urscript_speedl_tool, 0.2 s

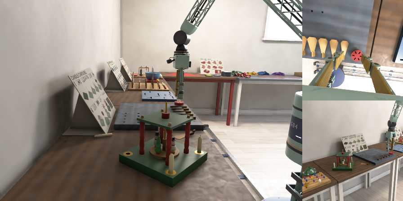R 182 270 1370, 0 100 -2, -3 2 100, 76. Camera 381, 1 22 97, 100 -3 0

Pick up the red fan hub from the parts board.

speedl(in_tool([-0.028, 0.089, 0.092, 0.01, -0.01, -0.11]), a=5)
rq_move(144)
